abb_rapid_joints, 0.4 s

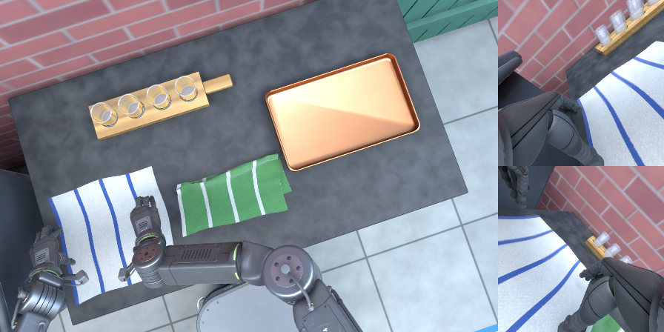R joints 62 0 -99 65 -153 62 -95, 555 86 61, 1 0 -100, 100 3 1, 77, tips 13 -6 104, 17 82 106, 3 85 105, -11 85 102, -23 84 88. L joints 62 51 -96 82 35 -36 65, 583 295 61, 1 -1 -100, -100 -3 -1, 77, tips 12 6 105, 18 -82 106, 3 -85 106, -11 -85 102, -23 -84 88. Torso joints 830. Base. Camera 494 -160 1125, 8 -3 -100, -41 -91 0
T_ROB_R: MoveAbsJ [62.0,-0.2,-98.6,64.6,-153.0,62.4,-94.5], vmax, fine, tool0;
T_ROB_R: g_MoveTo 76.9;
T_ROB_R: Set_thumb [12.5,-6.1,104.2];
T_ROB_R: Set_index [17.5,81.6,106.5];
T_ROB_R: Set_middle [2.8,85.1,105.1];
T_ROB_R: Set_ring [-10.7,84.9,102.4];
T_ROB_R: Set_little [-23.1,84.5,87.7];
T_ROB_L: MoveAbsJ [62.2,50.5,-95.7,81.8,35.5,-36.3,65.4], vmax, fine, tool0;
T_ROB_L: g_MoveTo 76.6;
T_ROB_L: Set_thumb [12.4,5.6,104.7];
T_ROB_L: Set_index [17.6,-82.2,106.3];
T_ROB_L: Set_middle [3.4,-84.9,105.6];
T_ROB_L: Set_ring [-10.5,-85.0,102.0];
T_ROB_L: Set_little [-22.9,-83.9,87.9];
Set_torso [829.5];
Set_base [0.0,0.0,0.0];

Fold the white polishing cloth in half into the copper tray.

T_ROB_R: MoveAbsJ [62.0,0.1,-98.6,65.0,-153.0,62.5,-94.4], vmax, fine, tool0;
T_ROB_R: g_MoveTo 77.2;
T_ROB_R: Set_thumb [12.7,-5.9,104.3];
T_ROB_R: Set_index [17.6,84.4,105.6];
T_ROB_R: Set_middle [2.9,84.9,105.4];
T_ROB_R: Set_little [-23.0,84.1,87.8];
T_ROB_L: MoveAbsJ [62.2,50.5,-95.6,82.3,35.2,-36.8,65.7], vmax, fine, tool0;
T_ROB_L: g_MoveTo 76.3;
T_ROB_L: Set_thumb [12.4,5.7,104.9];
T_ROB_L: Set_index [17.6,-84.2,105.7];
T_ROB_L: Set_middle [3.4,-85.1,105.6];
T_ROB_L: Set_little [-23.0,-84.9,87.8];
